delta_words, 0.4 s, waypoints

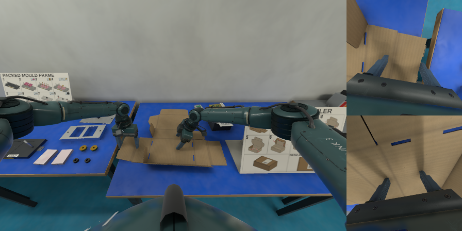R 29 527 406, -38 92 1, -2 0 -100, 79. L -236 515 368, 1 97 -26, -100 3 6, 83. Base. Head 0 40. Camera 544, 0 64 77, 100 0 0

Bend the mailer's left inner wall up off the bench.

R left 1 down 17 near 2 tipaway 0 open 1 L right 30 up 38 near 1 tipnear 1 cw 2 tipright 1 close 3 E499500
